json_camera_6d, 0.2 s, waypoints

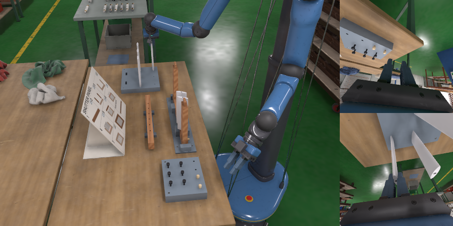R -119 -452 1930, -3 41 91, -99 8 -7, 11. L 230 212 1133, -55 82 16, 52 49 -70, 24. Base. Camera 982, -2 -81 -59
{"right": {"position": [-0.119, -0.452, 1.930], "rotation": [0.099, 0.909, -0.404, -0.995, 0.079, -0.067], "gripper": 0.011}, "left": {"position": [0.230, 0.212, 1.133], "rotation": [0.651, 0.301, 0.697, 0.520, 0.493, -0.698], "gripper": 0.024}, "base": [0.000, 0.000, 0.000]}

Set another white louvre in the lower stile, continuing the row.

{"right": {"position": [-0.119, -0.468, 1.912], "rotation": [0.107, 0.909, -0.404, -0.994, 0.084, -0.074], "gripper": 0.000}, "left": {"position": [0.230, 0.212, 1.133], "rotation": [0.651, 0.301, 0.697, 0.520, 0.493, -0.698], "gripper": 0.024}, "base": [0.000, 0.000, 0.000]}
